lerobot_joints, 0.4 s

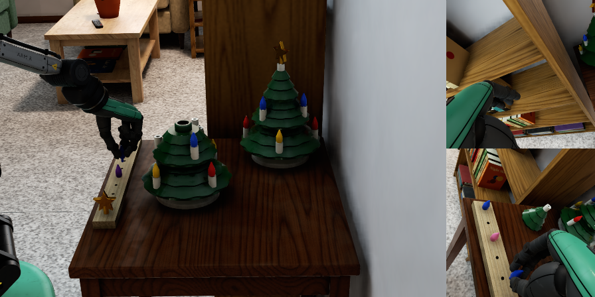R joints 44 103 -66 128 69 -24 15, 389 -336 59, 0 0 -100, 91 41 0, 3, tips 15 39 124, 24 58 126, 6 56 124, -10 39 61, -21 39 55. L joints 109 11 -79 96 65 -98 80, 490 -84 323, 0 0 -100, -100 0 0, 96, tips 15 12 123, 21 -106 124, 4 -106 125, -13 -107 122, -28 -104 102. Torso joints 222. Camera 169 -1526 605, 31 85 -42, 93 -36 -3
{"right_j1.pos": 43.9, "right_j2.pos": 102.5, "right_j3.pos": -65.8, "right_j4.pos": 128.1, "right_j5.pos": 68.6, "right_j6.pos": -23.6, "right_j7.pos": 14.9, "right_grip.pos": 3, "right_thumb_x.pos": 14.7, "right_thumb_y.pos": 39.1, "right_thumb_z.pos": 123.9, "right_index_x.pos": 24.2, "right_index_y.pos": 58.1, "right_index_z.pos": 125.5, "right_middle_x.pos": 5.7, "right_middle_y.pos": 55.7, "right_middle_z.pos": 124.3, "right_ring_x.pos": -9.5, "right_ring_y.pos": 39.5, "right_ring_z.pos": 61.2, "right_little_x.pos": -20.5, "right_little_y.pos": 39.3, "right_little_z.pos": 54.9, "left_j1.pos": 109.4, "left_j2.pos": 11.0, "left_j3.pos": -78.8, "left_j4.pos": 95.6, "left_j5.pos": 64.8, "left_j6.pos": -97.7, "left_j7.pos": 80.3, "left_grip.pos": 100, "left_thumb_x.pos": 15.1, "left_thumb_y.pos": 12.0, "left_thumb_z.pos": 123.1, "left_index_x.pos": 21.1, "left_index_y.pos": -105.7, "left_index_z.pos": 124.2, "left_middle_x.pos": 4.0, "left_middle_y.pos": -106.2, "left_middle_z.pos": 125.3, "left_ring_x.pos": -12.5, "left_ring_y.pos": -106.9, "left_ring_z.pos": 121.6, "left_little_x.pos": -28.1, "left_little_y.pos": -104.4, "left_little_z.pos": 102.2, "t1.pos": 222.3}

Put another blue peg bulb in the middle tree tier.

{"right_j1.pos": 51.3, "right_j2.pos": 103.2, "right_j3.pos": -62.7, "right_j4.pos": 118.4, "right_j5.pos": 112.5, "right_j6.pos": -35.8, "right_j7.pos": -37.8, "right_grip.pos": 0, "right_thumb_x.pos": 16.5, "right_thumb_y.pos": 49.6, "right_thumb_z.pos": 120.2, "right_index_x.pos": 22.3, "right_index_y.pos": 50.3, "right_index_z.pos": 122.7, "right_middle_x.pos": 5.5, "right_middle_y.pos": 51.8, "right_middle_z.pos": 122.4, "right_ring_x.pos": -9.5, "right_ring_y.pos": 39.9, "right_ring_z.pos": 58.0, "right_little_x.pos": -20.6, "right_little_y.pos": 39.3, "right_little_z.pos": 53.2, "left_j1.pos": 109.3, "left_j2.pos": 11.0, "left_j3.pos": -78.9, "left_j4.pos": 95.5, "left_j5.pos": 64.8, "left_j6.pos": -97.6, "left_j7.pos": 80.3, "left_grip.pos": 100, "left_thumb_x.pos": 15.1, "left_thumb_y.pos": 12.0, "left_thumb_z.pos": 123.1, "left_index_x.pos": 21.1, "left_index_y.pos": -105.7, "left_index_z.pos": 124.2, "left_middle_x.pos": 4.0, "left_middle_y.pos": -106.2, "left_middle_z.pos": 125.3, "left_ring_x.pos": -12.5, "left_ring_y.pos": -106.9, "left_ring_z.pos": 121.6, "left_little_x.pos": -28.1, "left_little_y.pos": -104.4, "left_little_z.pos": 102.2, "t1.pos": 222.9}
